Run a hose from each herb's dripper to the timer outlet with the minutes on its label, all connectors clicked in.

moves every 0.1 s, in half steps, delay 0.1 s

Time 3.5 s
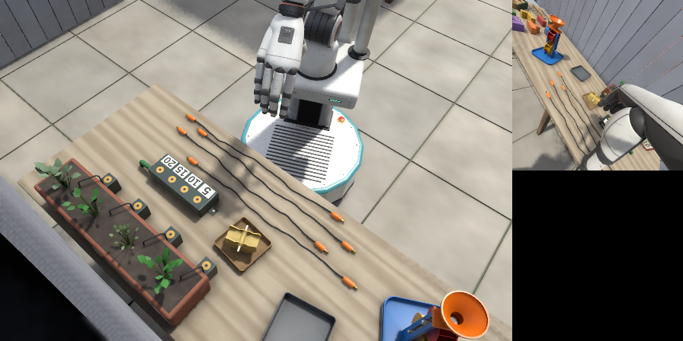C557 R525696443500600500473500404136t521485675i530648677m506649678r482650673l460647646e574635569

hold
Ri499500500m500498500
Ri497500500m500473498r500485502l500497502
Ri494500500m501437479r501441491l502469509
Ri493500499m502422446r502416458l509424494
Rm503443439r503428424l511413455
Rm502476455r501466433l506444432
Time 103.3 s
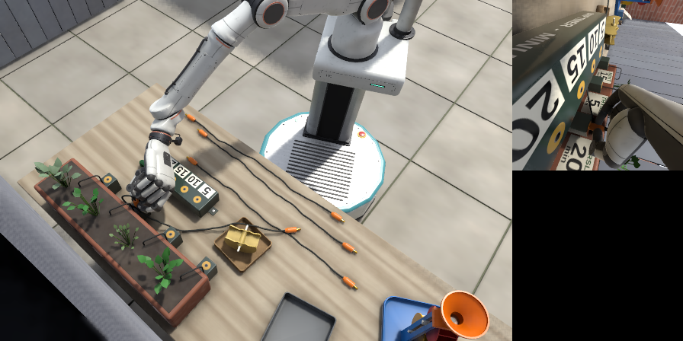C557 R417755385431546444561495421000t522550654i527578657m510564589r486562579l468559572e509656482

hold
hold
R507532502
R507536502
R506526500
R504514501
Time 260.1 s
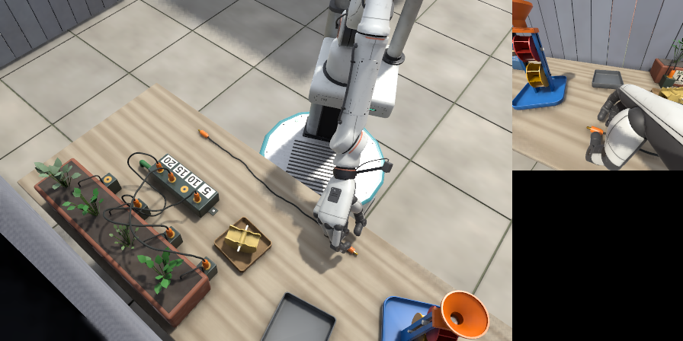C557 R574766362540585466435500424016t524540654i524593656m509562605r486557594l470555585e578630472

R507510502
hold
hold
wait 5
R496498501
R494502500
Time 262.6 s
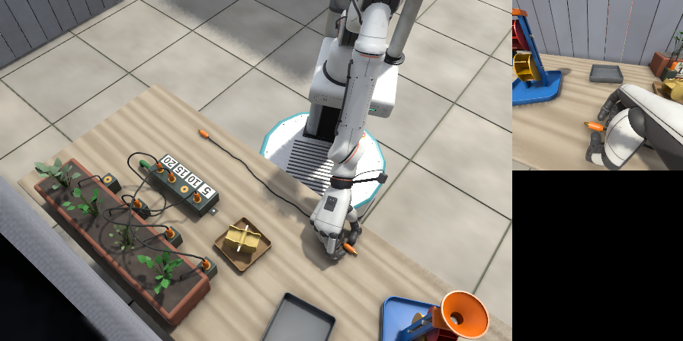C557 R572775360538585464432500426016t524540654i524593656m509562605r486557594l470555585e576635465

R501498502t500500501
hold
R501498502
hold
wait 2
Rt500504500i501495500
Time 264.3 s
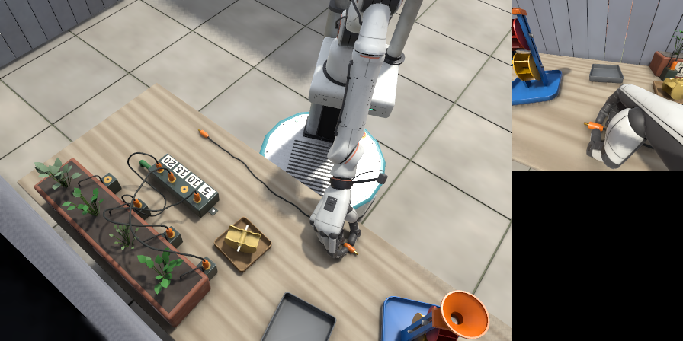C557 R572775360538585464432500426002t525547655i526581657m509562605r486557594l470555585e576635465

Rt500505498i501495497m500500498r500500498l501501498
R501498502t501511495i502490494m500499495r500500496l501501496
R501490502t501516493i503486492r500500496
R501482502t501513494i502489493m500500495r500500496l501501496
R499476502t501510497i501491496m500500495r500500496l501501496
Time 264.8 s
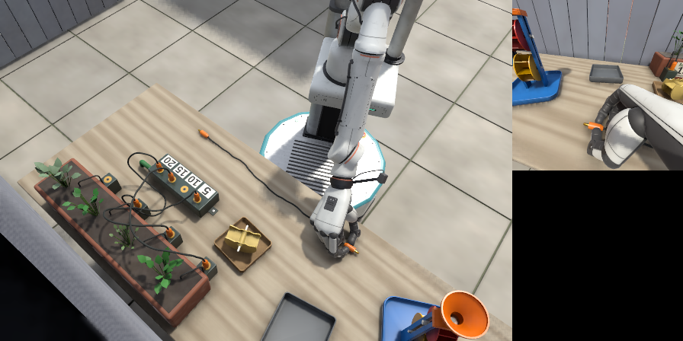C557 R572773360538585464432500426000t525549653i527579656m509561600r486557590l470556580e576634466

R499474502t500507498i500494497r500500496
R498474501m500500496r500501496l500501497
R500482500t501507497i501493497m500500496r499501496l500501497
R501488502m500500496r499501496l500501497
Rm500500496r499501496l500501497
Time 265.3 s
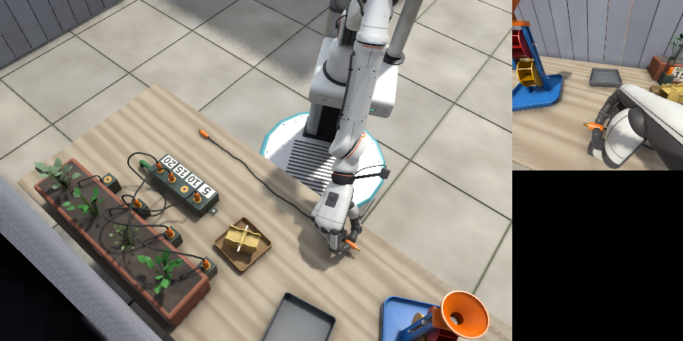C557 R572768360538585464432500426000t524549654i526580657m509561593r486558583l470558575e577632469

hold
Rm500502498r500502498l500501498
hold
R497494503t501508497i501492496m500502499r500502499
R485476513500498500500t502511495i502489494m500501499
R474458523500496500500t502512495
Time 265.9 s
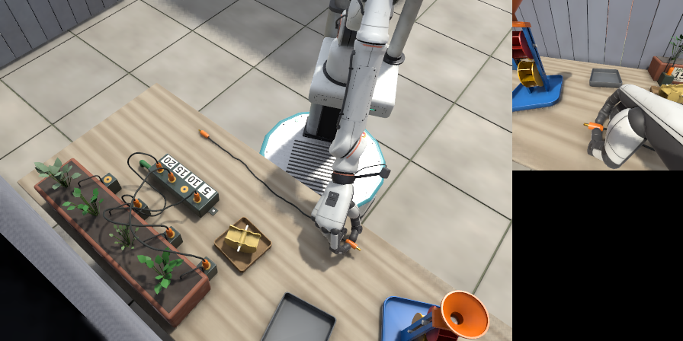C557 R571767361538585464433500426001t525549654i526580657m509563590r486560580l469560572e576630471

R465446530502494501500t502514494i502486493
R461442531502494501500
R461440531502494501500t503518492i504483491
R465446530t503521490i504481489
R468448525501494502500t503523488i503479486
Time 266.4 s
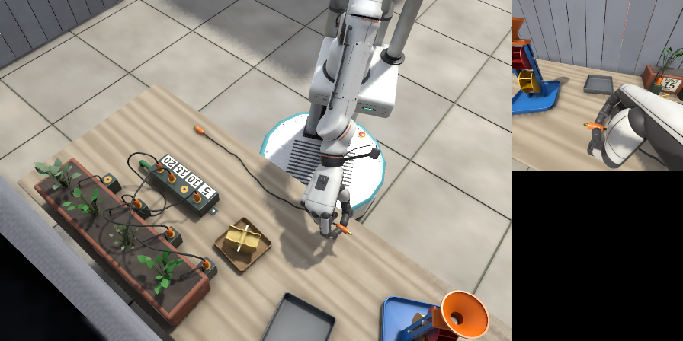C557 R562753368539586467436500423000t525549655i532578657m509564589r486561580l469560572e575623485

R468450526501494502500t505526486i497477485
R468450526502494501500t506527485i503476484
R467448529502494501500t506524487i504478486r499501499
R467448529503494503500t506526486i504477485
R466446531504492505500
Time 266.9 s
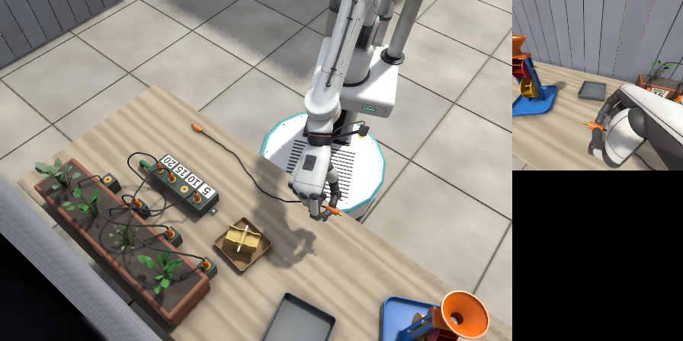C557 R553739375539587470440499420000t524550654i526578656m509564589r486561580l469560572e576618497

R461438535505488509500
R456430541505486511500
R449420545505484515500
R442410551506480521500
R440402556510478526500
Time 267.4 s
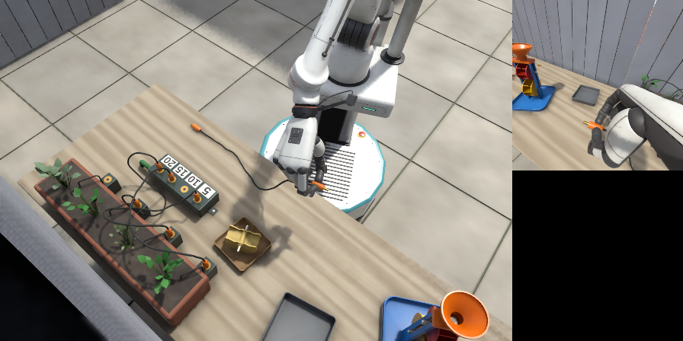C557 R542723384534591476448496415000t525550654i527578657m509564589r485561579l469560572e579616508

R442402557513476528500
R442402557511476528500
R440402556510476526500
R440400556510474526500
R442402556511474528500
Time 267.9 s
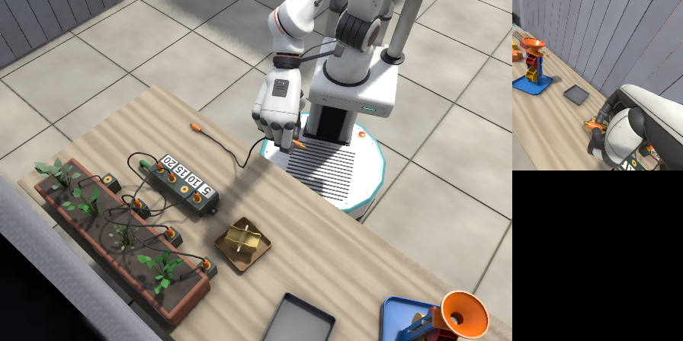C557 R524697400514598488468493405000t525550654i527578657m509564589r485561579l469560572e585614519

R442402557511476528500
R442400557511476528500
R438402557510476526500
R436408557510478524500
R428422558509484522500
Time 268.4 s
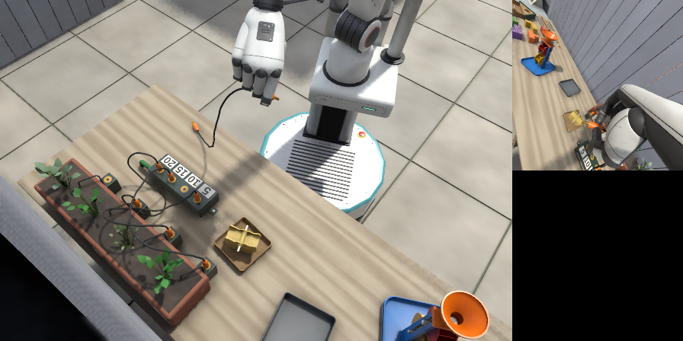C557 R504668417488599496493495400000t525550654i527578657m509564589r485561579l469560572e586614521

R414436560508488520500
R401462558507496517500
R391490554504502513500
R387514549504508511500
R384528546504510511500
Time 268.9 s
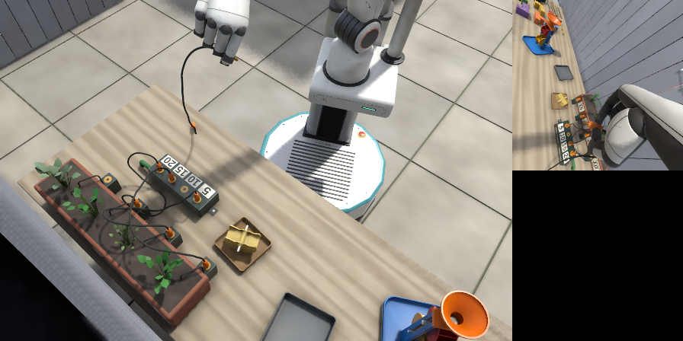C557 R478657433473596500498500400000t525550654i527578657m509564589r485561579l469560572e577615516

R384536544504512511500t506526485
R386538543502512512500
R388538543502512512500
R386538543502512512500
R389538540502510512500
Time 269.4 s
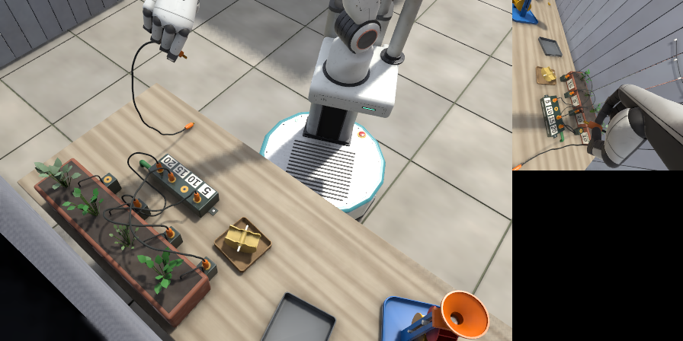C557 R449666444466594505487501401000t526550654i527579657m509564589r485561579l469560572e565617512

R388538543502510512500
R387538541502512514500
R385540540501510516500
R389546534501506518500
R391554527503500522500
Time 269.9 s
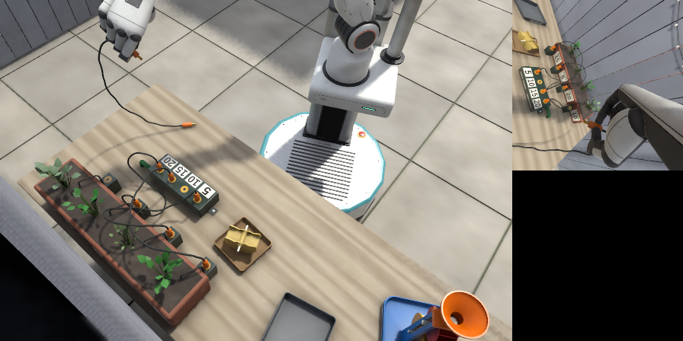C557 R414677457457590511476501403000t526550654i527579657m509564589r485561579l469560572e543627510

R394564516502492529500
R400572508502486535500
R407580497503480539500
R419582487505478538500
R431586473502476535500
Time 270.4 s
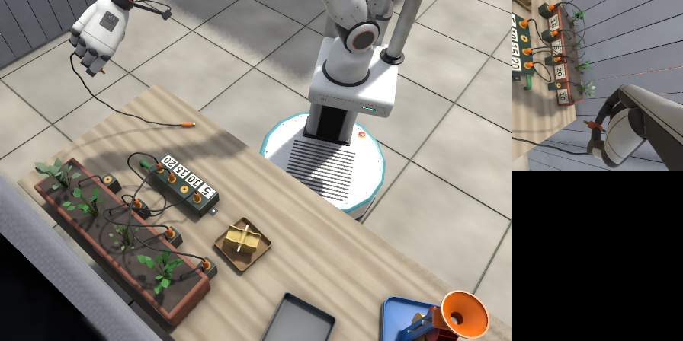C557 R388694460437577508485498401000t526550654i527579657m509564589r485561579l469560572e530635509

R444590454500470534500
R464590438500464527500
R486584419498458520500
R509572407493456512500
R527562404492454509500
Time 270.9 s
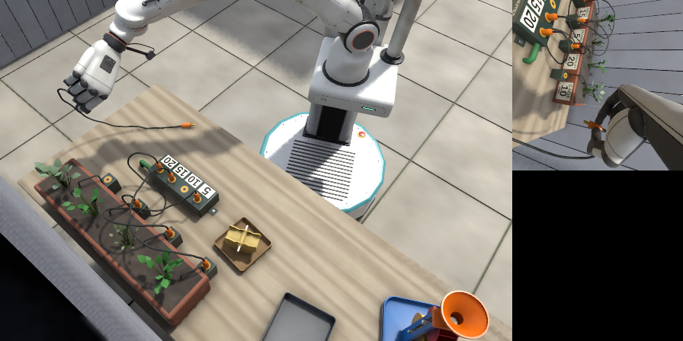C557 R375718443421559484519499402000t526550654i527579657m509564589r485561579l469560572e514654506

R536556405494456506500
R542562404493454504500
R541574408493460504500
R541590414494468502500
R534580433494478502500
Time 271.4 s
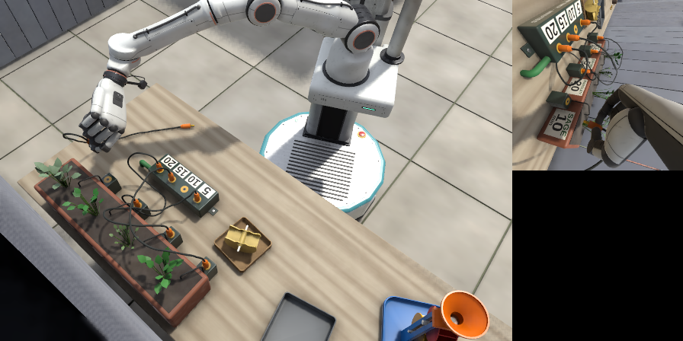C557 R385736417431555453553496416000t526550654i527579657m509564589r485561579l469560572e505675499

R524554461
R514530483
R510516493
R507510496t505523488i504480487m500501499
R504502499500498500500t504519491i503483490m500501497r500501497l500501498
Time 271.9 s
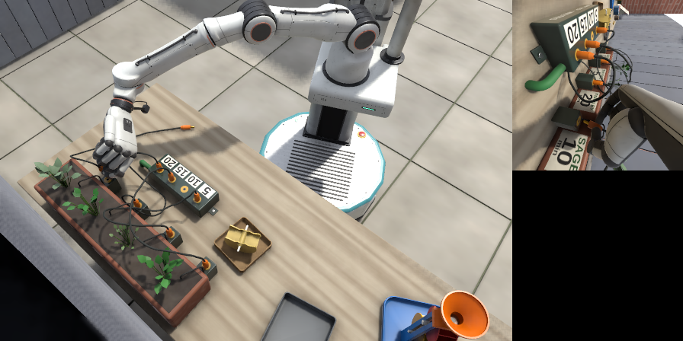C557 R389748409434554448559494419000t526550654i527579657m509564589r485561579l469560572e504680496

Rt503514493i502487493
Rt503512495i502489495m500500499r500501498l500500499
Ri502489494m500500501r500500501l501499501
hold
hold
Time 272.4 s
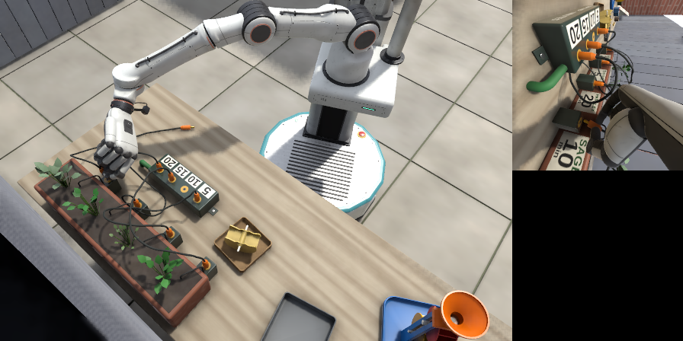C557 R389749409434554447560494420001t528550654i526579657m509565587r486562578l468560571e504681496

R504496501
R506496500
hold
hold
hold
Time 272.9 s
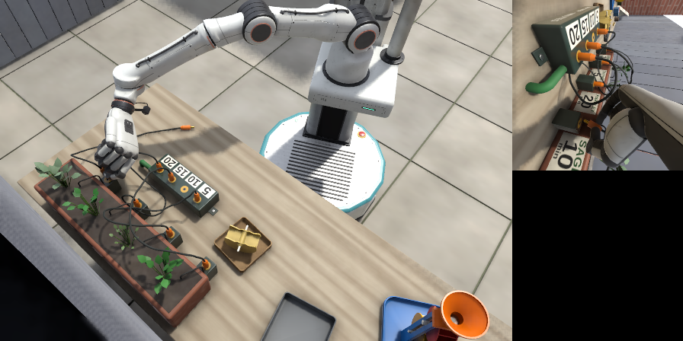C557 R390749408434554447560494420001t528550654i526579657m509565588r486561579l468560571e504680496

R502500501501500510500
R504502501504500520500t500512494m500499501l501500501
R508502500505500524500
R506500500505502524500t501514494i503487492
R505502503505502524500t501512495i502488493
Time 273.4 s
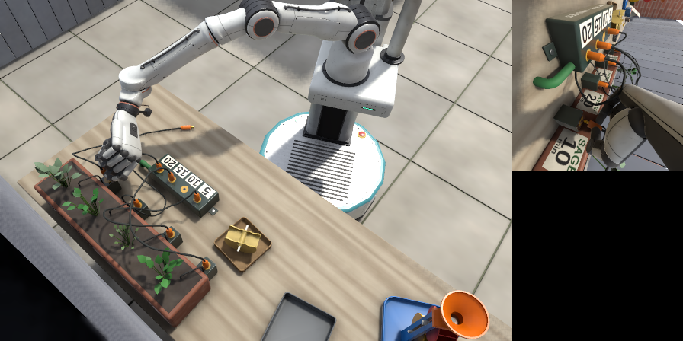C557 R390749408426544449559506420000t527550654i526579657m509564589r486562579l469560572e507673495

R506500500505500522500
R506500500502500514500i502488493
R504498499500500506500
hold
R502498501
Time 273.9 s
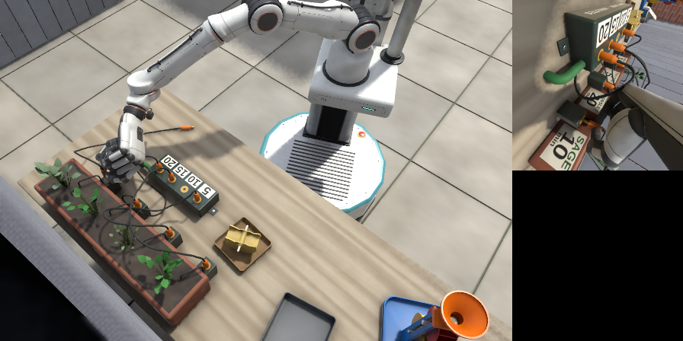C557 R390749408422536450558514420000t527550654i526579657m509564589r486562579l469560572e508670495

hold
hold
R502498501501500502500
R504500499
R503502497
R504502499
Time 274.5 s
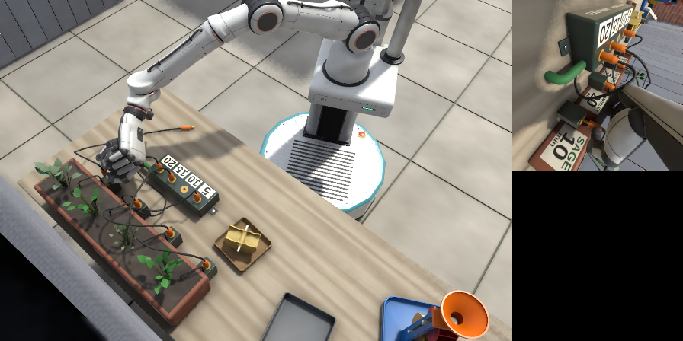C557 R390750408422536449558515420000t527550654i526579657m509564589r486562579l469560572e508670495

R502502501
R502500501
R502502501
hold
R502502501
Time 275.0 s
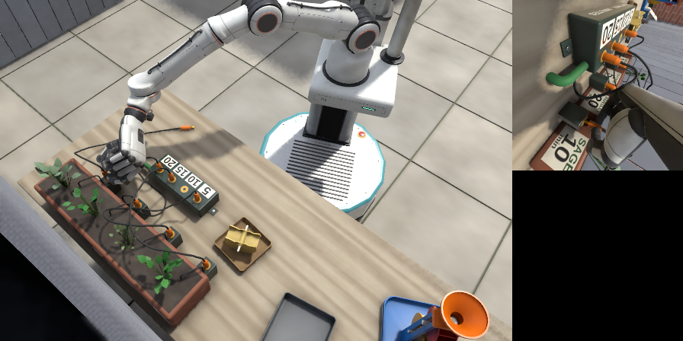C557 R390751408422536450558515420000t527550654i526579657m509564589r486562579l469560572e508671495

R502504499
R502506499t501513494i503487492
R502508501t501516493i503484490
R502510501t502519491i504482488
R502498501t503521490i505480487
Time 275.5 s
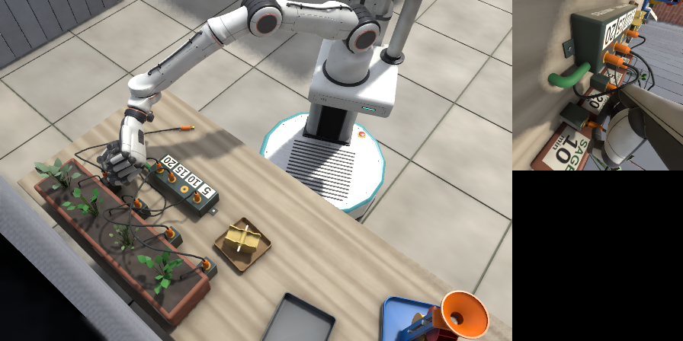C557 R390752408422536449558515420000t525550654i526579657m509564589r486562579l469560572e507672494

Rt504523488i505477485
hold
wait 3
Rt504524487
R499502504496502495500t504526486i506475483
R499508504493500492500
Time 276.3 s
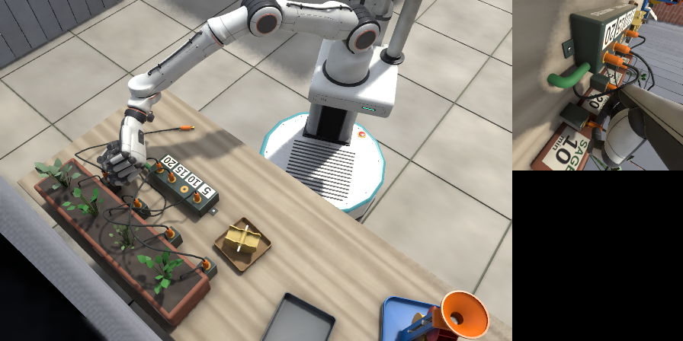C557 R390752408422537449558514420000t526550654i526579657m509564589r486562579l469560572e507672495

R499514504494500494500i506475483
R501524504497500497500
R503526503499500498500
R503534503
R505542503t504526486
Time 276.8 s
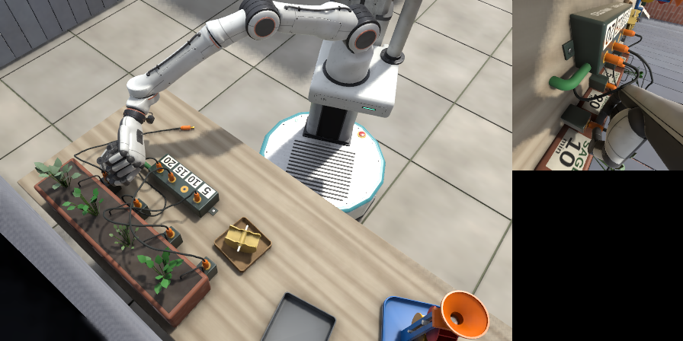C557 R390753408424538448559508420000t524550654i526579657m509564589r486562579l469560572e506675495

R505546503
R507540502
hold
hold
R504522501
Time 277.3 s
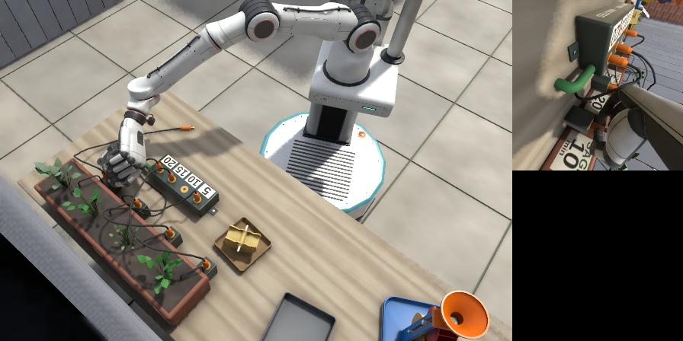C557 R390755408424538448559508419000t521551654i526579657m509564589r486562579l469560572e505677495

R502510501
R500500500
R500490500
R500488500
R500488500
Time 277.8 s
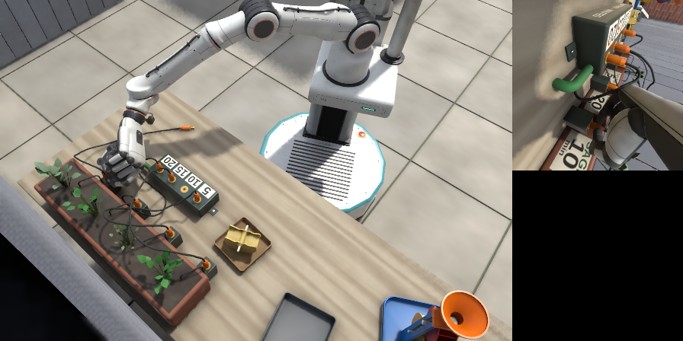C557 R390755408424539448559508420000t522550654i526579657m509564589r486562579l469560572e506676495

hold
hold
R501494502t502514494i503487493
R503496503500500500500t499500500i500499500l500500501
R503498503t500499500i500501500l500500501
Rt500498500i499501500l501500500
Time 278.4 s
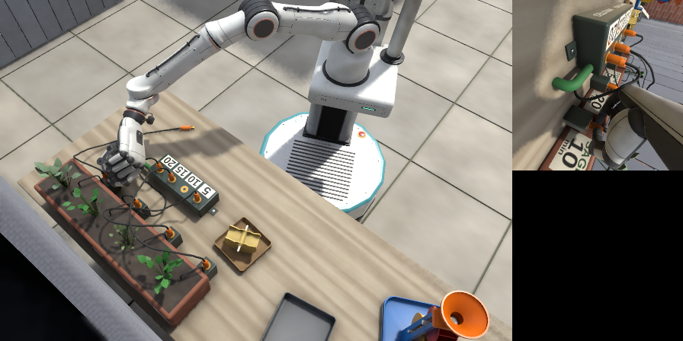C557 R390755408424539448559507420001t523549655i526580658m509564589r486562579l468560572e506676495

Rt500498499i500502499l501500500
Rt500498499i500502499
Rt500491500i498511499m500499506r500498505l501497503
Rt501490501i498513499m500499508l500498504
R505496503t501494501i499510500m499501510r500497510l501497508
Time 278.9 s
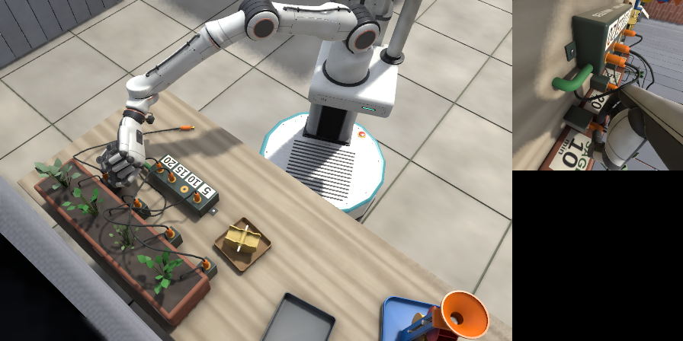C557 R390755408424539448559508420014t523541654i525590656m509563594r486560583l469557575e506676495

R507492504i500503500m499500509r500499506l501499505
R512484507m500499508r500500505
R516474512r500500503l501500502
R522458516r500500503l500500502
R529448518m500500502r500500503l500500502
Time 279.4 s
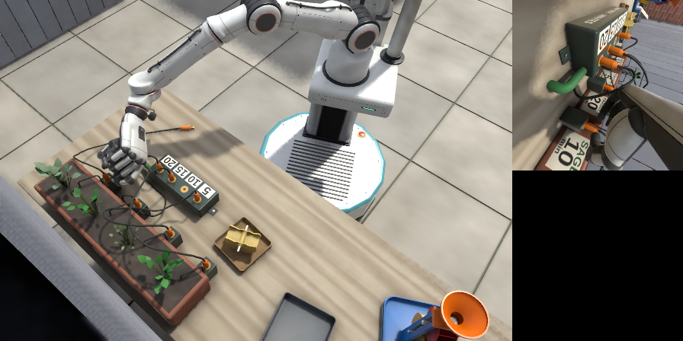C557 R392751410424539448559508420017t524539655i525594657m509562604r486559590l469556581e507672496

R536438522r500499502l500500503
R539430526r500499502
R540422528
R540420528l501499501
R543434533
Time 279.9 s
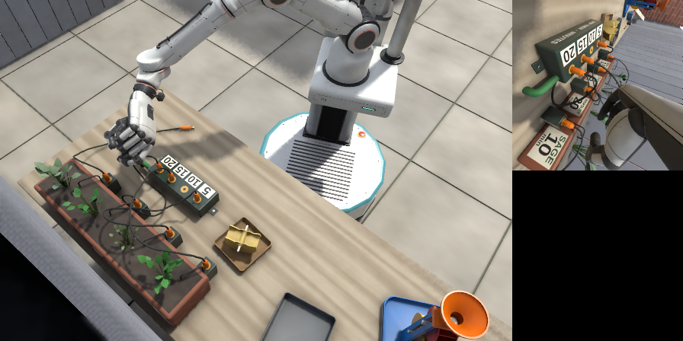C557 R403731417424539448559508419017t524539655i525594657m509562606r486558593l469556584e518649501

R546456542503500495500
R552474553505504482500
R550484554508508472500
R531492534507506481500
hold
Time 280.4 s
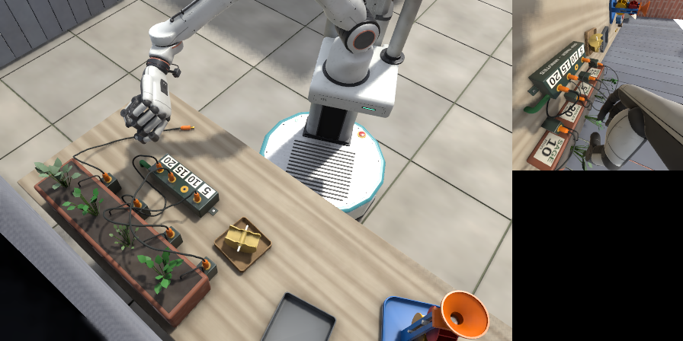C557 R414724429427550453556504417017t524539655i525594657m509562606r486557594l470555585e528638506

R502502499501500498500
R502500499
R505496503501500498500
R519494519504504486500
R532494536508508472500
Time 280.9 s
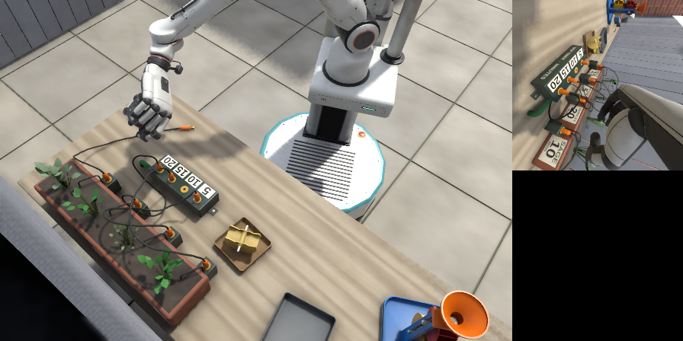C557 R415725430429553454556503417017t524539655i525594657m509562606r486557594l470555585e529637507

R536492543510510465500
R535494539512510463500
R532496536512510465500
R530496537512510465500
R528496535512510465500
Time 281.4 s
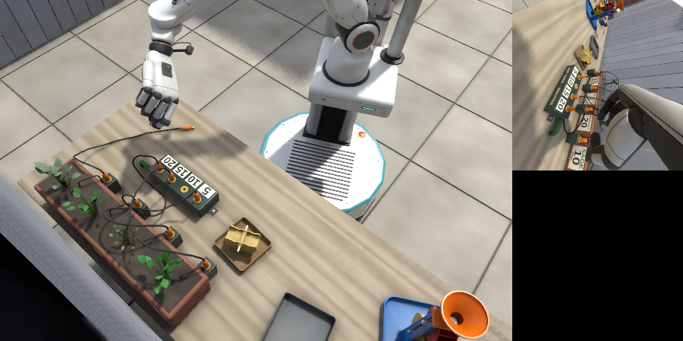C557 R426725443448579468547495412017t524539655i525594657m509562606r486557594l470555585e533633510

R528498535512510463500
R526500532512510463500
R526502532512510465500
R525506532512510465500
R522510531510510465500
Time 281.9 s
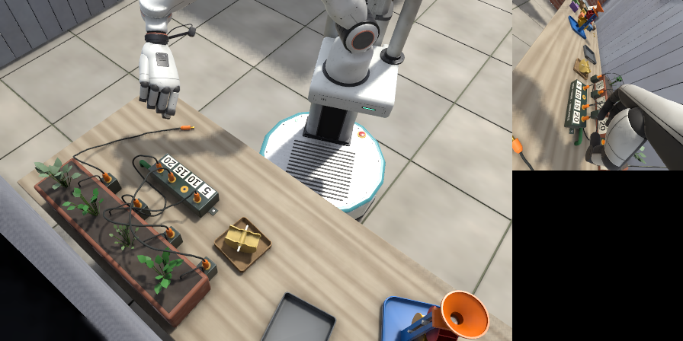C557 R434726453475595481536491407017t524539655i525594657m509562606r486557594l470555585e530635511

R520516531510510465500
R518520530512510465500
R515526529512510465500
R513532528512510465500
R511538528510510465500
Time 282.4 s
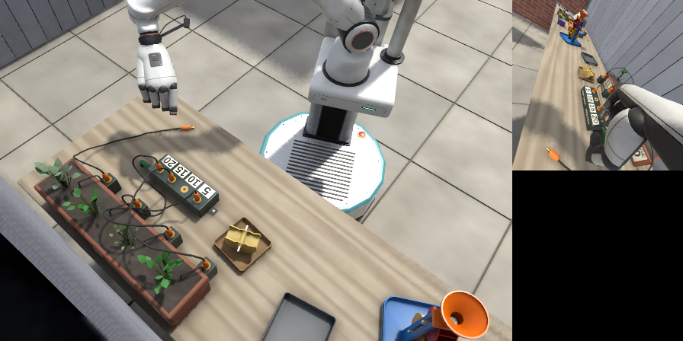C557 R440733461507600493523491403017t524539655i525594657m509562606r486557594l470555585e521644511

R506542525510508465500
R503548522510508465500
R501554518510510465500
R501560523512510465500
R499568525511510467500
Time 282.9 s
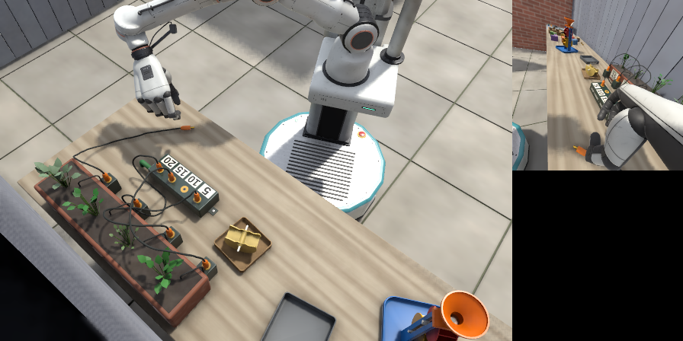C557 R442747468539592501513496401017t524539655i525594657m509562606r486557594l470555585e507664512

R502580529508508472500
R506584532506506479500
R506566525505504490500
R503540516
R503518510501500502500
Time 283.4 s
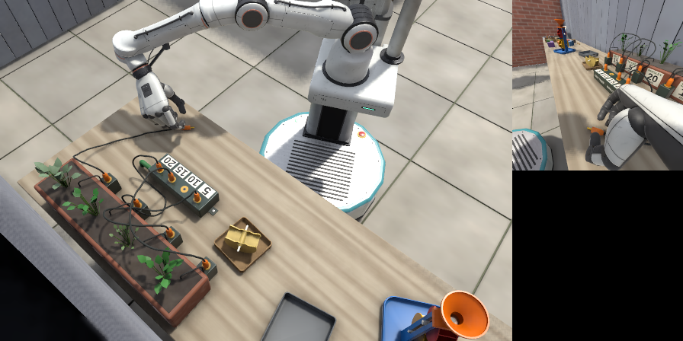C557 R443764475553585504507500400017t524539655i525594657m509562606r486557594l470555585e500681514

R502512508
hold
hold
hold
hold
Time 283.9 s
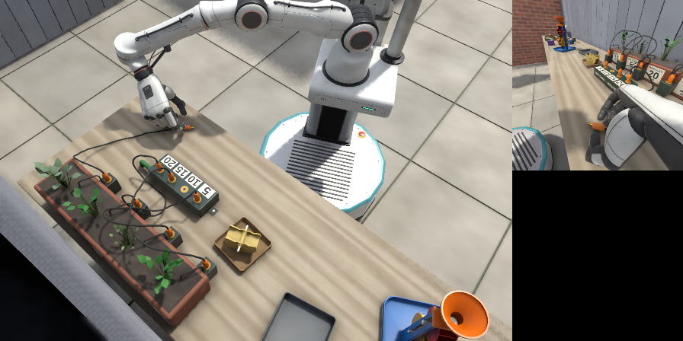C557 R443767476553585504507500400017t524539655i525594657m509562606r486557594l470555585e500683514

hold
R501498498
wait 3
R502500499
R503504495
R502506493
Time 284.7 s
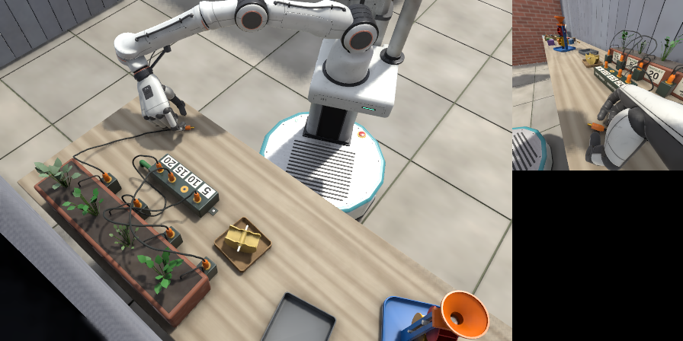C557 R443767475553585504507500400017t524539655i525594657m509562606r486557594l470555585e500683514

R501506491
R502506493
R504506493
R502506493500502500500
R501506491
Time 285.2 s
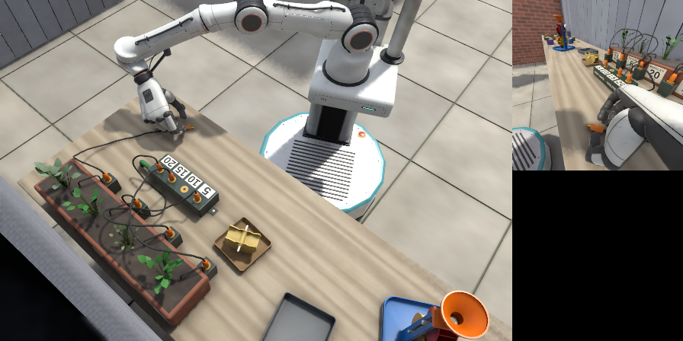C557 R443769473553585504507500400017t524539655i525594657m509562606r486557594l470555585e500684513

R501506491
R502506493
R501508498
R502510499
R502510501
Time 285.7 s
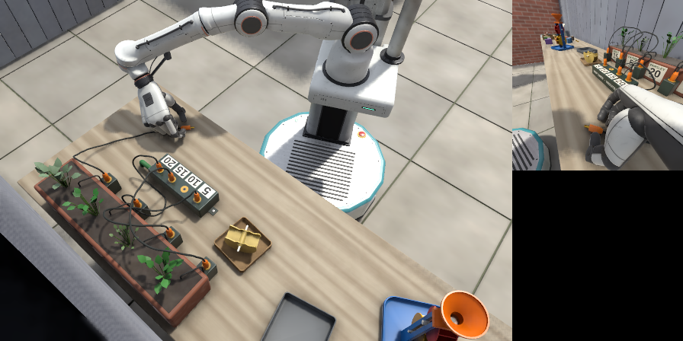C557 R443771472553585503506500400017t524539655i525594657m509562606r486557594l470555585e500686512

R502510501
R502510501
R502510499
R502508499
R502498501
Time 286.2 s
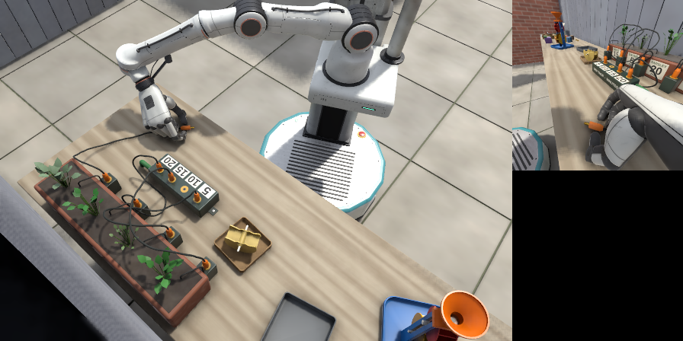C557 R443774472553585503506500400017t524539655i525593656m509562606r486557594l470555585e499688512

Rt499501500
Ri499500500
R502498499
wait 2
Rt500502500i500498500
R502500499t500505500i500495500
hold
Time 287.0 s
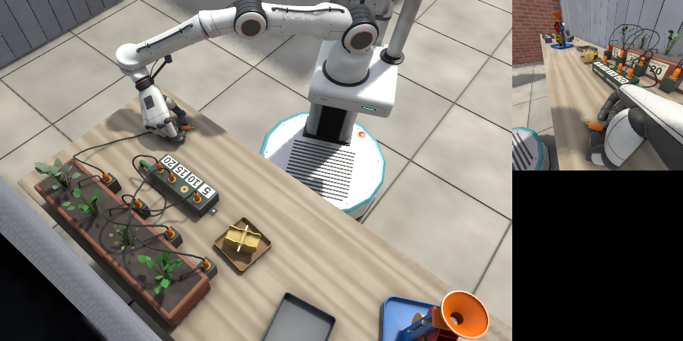C557 R443774472553585503506500400014t524542655i524592656m509562606r486557594l470555585e499688512

Ri500495500
R502502501t500502500i501495500
Ri501495500
Rt500502500i501495500
Rt499503500i500495500
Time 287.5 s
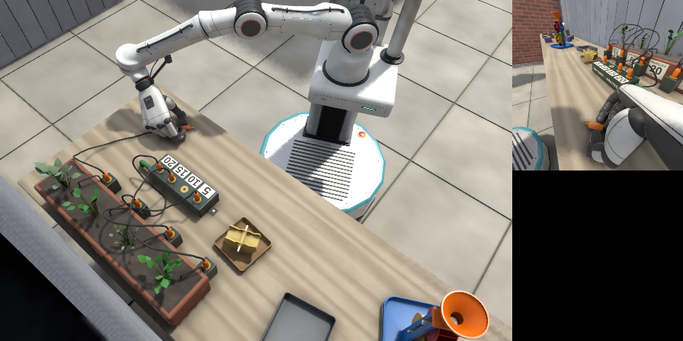C557 R442774472553585503506500400006t525545654i526584656m509562606r486557594l470555585e499688512

Rt499504500i500495500
Rt499504500i500495500
Rt499499500i500499500
Rt500505498i501495497m500500498r500500498l500501498
R504496499t501511495i502490494m500499495r500500496l501500496
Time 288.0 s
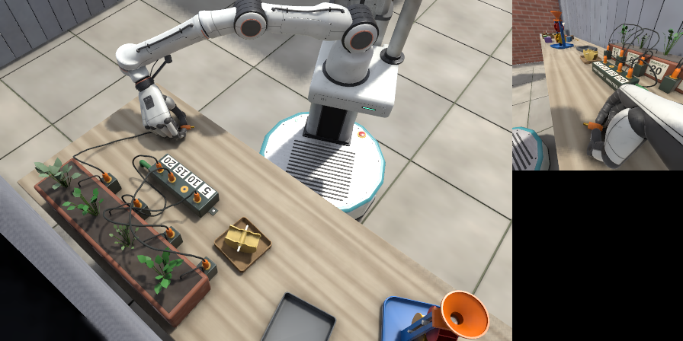C557 R442774472553585503506500400003t525547654i526581657m509562605r486557593l470555584e499688512

R502490499t502516493i503486492r500500496l501501496
R502482499t501513494i502488493m500500495r500500496l501501496
R502476501t501509497i502491496m500500495r500500496l501501496
R502474501t501506498i501494498r500501496
R502478501m500500496r500501496l500501497
